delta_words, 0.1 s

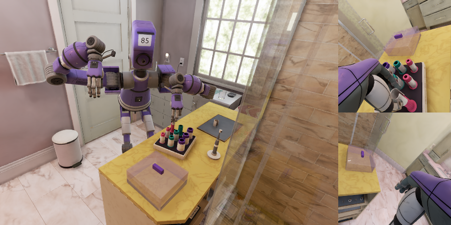R -314 332 807, 0 100 0, 17 0 -99, 96, tips 15 -12 123, 21 106 124, 4 106 125, -13 107 122. L 66 495 872, 0 100 -1, -13 0 99, 18, tips 15 -29 124, 24 -62 126, 6 -63 125, -10 -43 56. Base. Camera 621, 4 47 88, 100 -8 0

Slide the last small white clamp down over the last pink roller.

R right 0 L down 17 close 14t501485495i498509497m500506498r500500500
